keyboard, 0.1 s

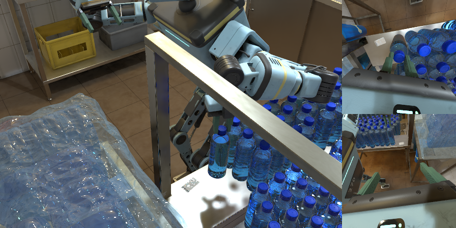R -249 582 1185, 49 58 -64, -75 -9 -66, 110. L 147 736 791, 0 100 0, 98 0 19, 29. Camera 949, -1 65 76, 100 1 0

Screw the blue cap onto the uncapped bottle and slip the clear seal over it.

L> f1 e9 x5
